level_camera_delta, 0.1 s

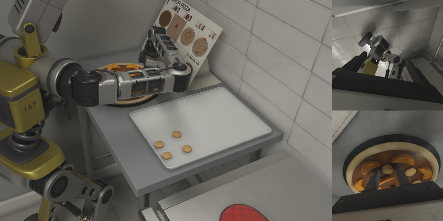R -56 833 1284, -23 97 -2, 10 0 -99, 43. L -450 1040 1236, 17 97 -17, 98 -16 8, 110. Base. Camera 1722, 3 62 79, 100 -4 0

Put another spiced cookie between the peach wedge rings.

R500494500 L500500500 B500500500
